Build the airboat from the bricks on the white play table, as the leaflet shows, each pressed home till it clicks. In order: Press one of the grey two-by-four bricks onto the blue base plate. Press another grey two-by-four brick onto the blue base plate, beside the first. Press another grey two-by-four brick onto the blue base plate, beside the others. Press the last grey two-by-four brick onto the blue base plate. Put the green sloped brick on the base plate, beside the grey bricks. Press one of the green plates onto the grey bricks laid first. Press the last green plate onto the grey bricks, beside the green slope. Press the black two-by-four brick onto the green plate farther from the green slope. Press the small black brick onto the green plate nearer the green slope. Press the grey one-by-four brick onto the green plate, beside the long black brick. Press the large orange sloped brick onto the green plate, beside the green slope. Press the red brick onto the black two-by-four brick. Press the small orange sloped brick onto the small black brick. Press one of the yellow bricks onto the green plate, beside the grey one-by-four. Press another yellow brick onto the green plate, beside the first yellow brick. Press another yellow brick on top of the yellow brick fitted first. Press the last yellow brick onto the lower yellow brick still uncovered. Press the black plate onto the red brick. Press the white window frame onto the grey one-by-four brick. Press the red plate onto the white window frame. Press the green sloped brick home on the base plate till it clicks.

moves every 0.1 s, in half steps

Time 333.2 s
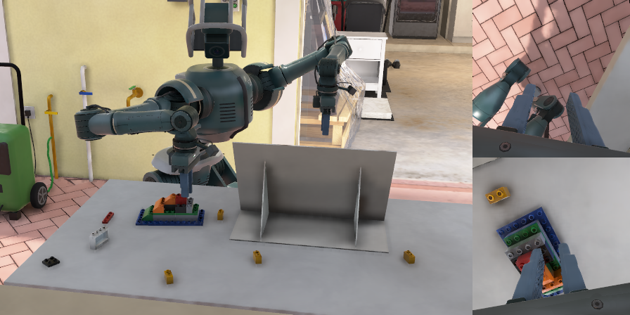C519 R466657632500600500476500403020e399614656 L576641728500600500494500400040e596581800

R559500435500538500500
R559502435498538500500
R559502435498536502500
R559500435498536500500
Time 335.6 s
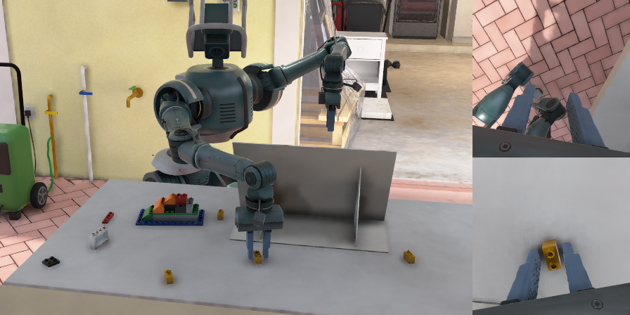C519 R514677580500600500402500481028e466623637 L581639732500600500494500400040e596584808

R500510500 L577496567e499524574
L577498567500502500500e495524570
L579500567e493528566
L579502569
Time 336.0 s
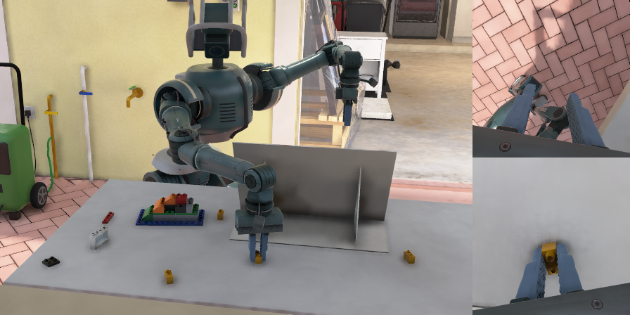C519 R514679580500600500402500482015e466624637 L600638749499600500493499400040e596590823

L579500569
R498498502 L579500567
R490488510 L579500567
R478474520 L579500567
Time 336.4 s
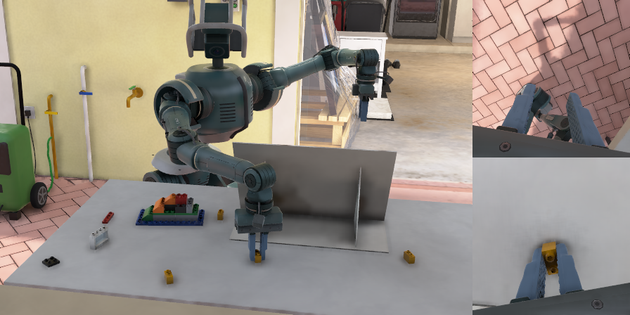C519 R513678581499600500402499481015e464624637 L617638763499600500493500400040e594597834

R464458534 L581498569500502498500e488512528
R454448544 L579500567
R451444549 L579498567
R449440551 L581500569
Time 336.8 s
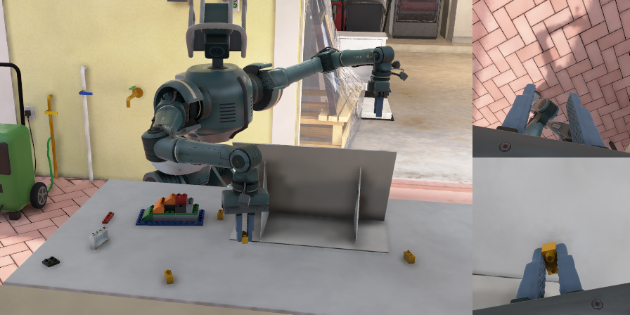C519 R504668590500600499402499482015e446621636 L634638778499600500493499400040e592600838

R451440551 L579502567
R451442549 L577502565
R456450542 L569504559
R464458534 L559508547
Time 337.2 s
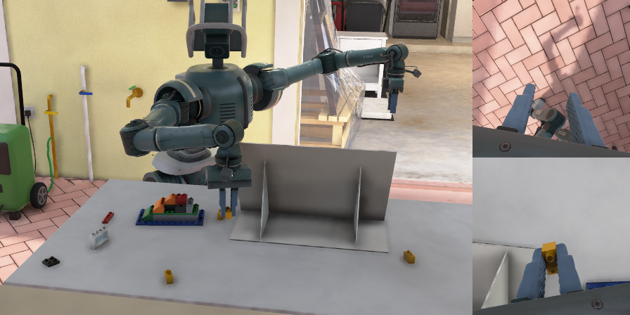C519 R495657599500600499402499481015e432618638 L648638791499600500493499400040e592601838

R472468526502500500500 L544512534
R482480518 L528514520
R490490510 L514508508
L504502502
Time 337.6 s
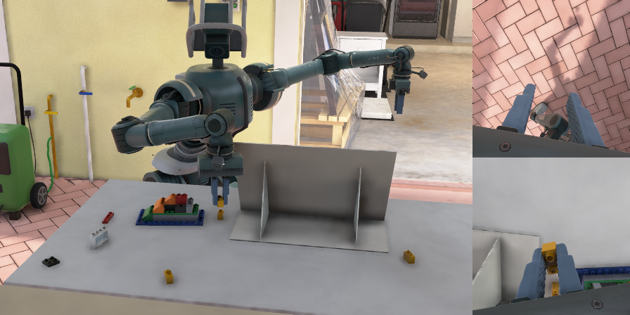C519 R490651605500600500402500482015e427617640 L656641798499600500493500400040e593601836

L500500500
hold
hold
B501501496
L500500500500502500500 B503504489
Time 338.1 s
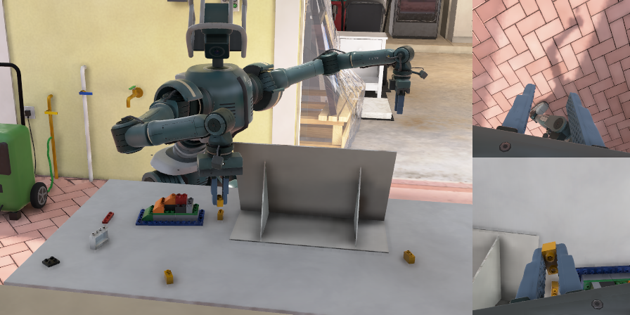C519 R489651605500600500402500482015e427617640 L656641797500600500492500400040e594601836

Le498492500 B505507480
B507510472
B508512465
B510514458
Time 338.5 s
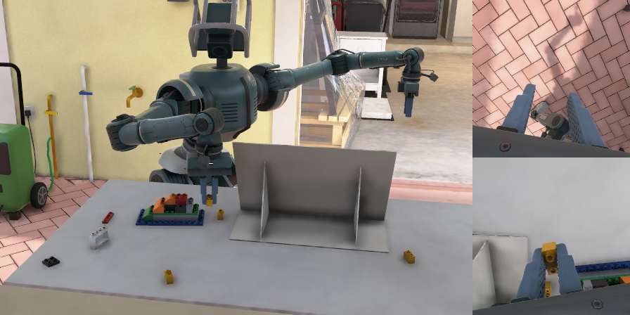C519 R481651605500600500401500490015e422617645 L663641785500600500483500401040e603600828

B512516450
B514518444
B516520439
B517522432
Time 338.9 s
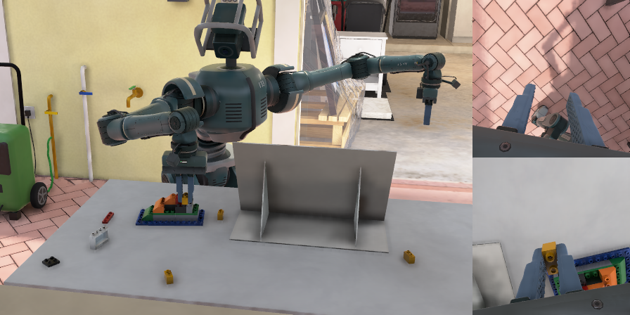C519 R465651609500600500400500506015e413617658 L673641756500600500468500405040e621600809

B518524428
B519525423
B520526421
B521526419
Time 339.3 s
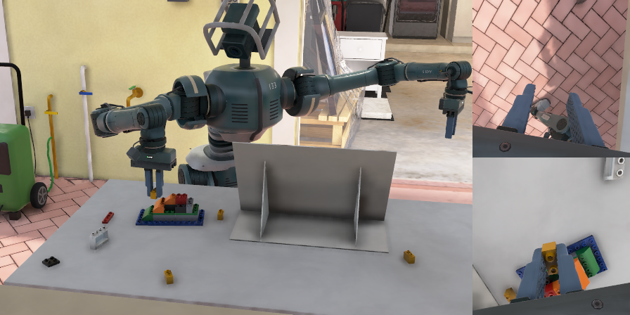C519 R443651618500600500404500528015e404617678 L679641715500600500447500415040e641600778

B522527417
B522527415
B522527415
B521526418
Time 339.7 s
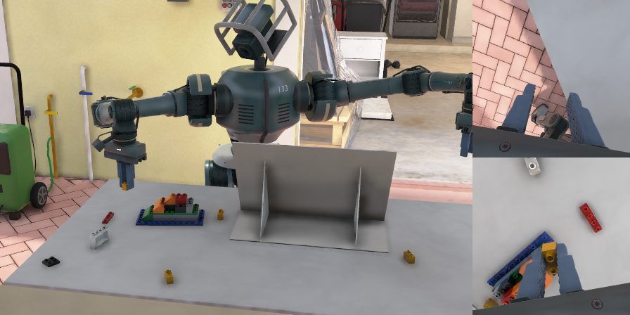C519 R423651634500600500414500551015e399617701 L675641669500600500428500431040e654600739

B521526419
B520526420
B520525423
B518524427
